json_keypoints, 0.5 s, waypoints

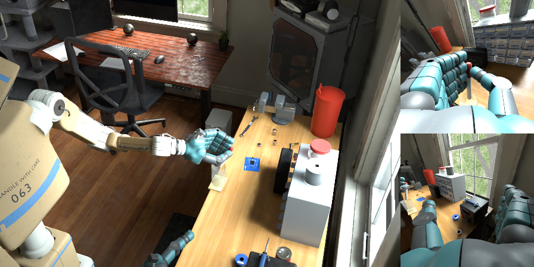R 666 -49 259, 71 70 -7, 70 -72 -6, 156, tips 0 -96 181, 43 93 184, 14 93 184, -14 93 184, -43 93 184. L 579 496 220, 79 54 -28, 48 -84 -24, 6, tips 0 20 179, 43 -12 183, 14 -12 183, -14 -12 183, -43 -11 183. Camera 906 -702 1306, -26 73 -63, 94 34 -1
{"right": {"points": [580.4, -133.1, 267.6, 604.4, 13.8, 264.5, 727.2, -112.4, 254.0], "thumb": [0.0, -95.8, 180.6], "index": [42.7, 92.9, 183.7], "middle": [14.2, 92.9, 183.7], "ring": [-14.2, 92.9, 183.7], "little": [-42.7, 92.9, 183.7]}, "left": {"points": [484.0, 431.2, 253.8, 585.6, 485.0, 217.0, 573.0, 506.8, 223.3], "thumb": [0.0, 20.2, 179.4], "index": [42.7, -11.5, 183.2], "middle": [14.2, -11.6, 183.2], "ring": [-14.2, -11.5, 183.2], "little": [-42.7, -11.5, 183.1]}}

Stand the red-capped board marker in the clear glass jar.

{"right": {"points": [580.8, -134.9, 267.5, 604.8, 12.0, 264.3, 727.7, -114.1, 253.8]}, "left": {"points": [473.1, 431.7, 213.8, 573.4, 487.7, 177.7, 563.8, 504.5, 182.6], "thumb": [0.0, 0.7, 170.6], "index": [42.7, -3.1, 179.7], "middle": [14.2, -3.2, 179.7], "ring": [-14.2, -3.2, 179.7], "little": [-42.7, -3.1, 179.7]}}
